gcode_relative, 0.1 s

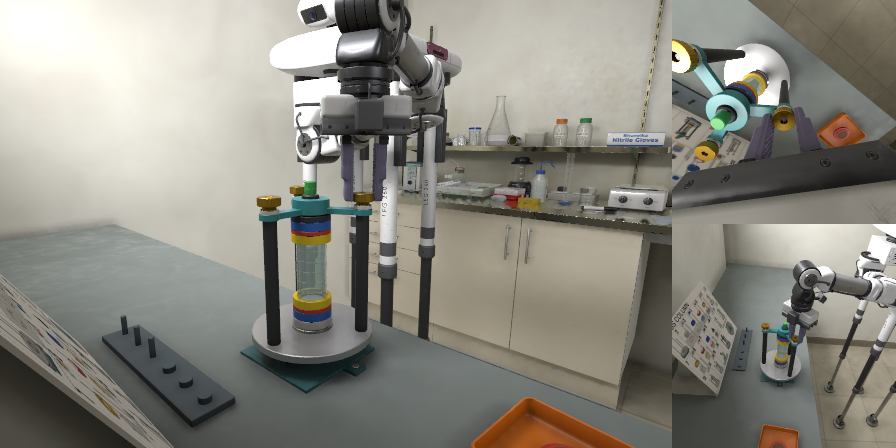R 650 439 238, 0 -1 -100, -70 72 -1, 28. Base. Camera 1073 735 302, -76 -62 -20, -63 78 0

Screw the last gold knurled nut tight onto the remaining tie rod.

G91 G1 X0.0 Y0.0 Z0.0 A0.0 B0.0 C0.0 S41.7
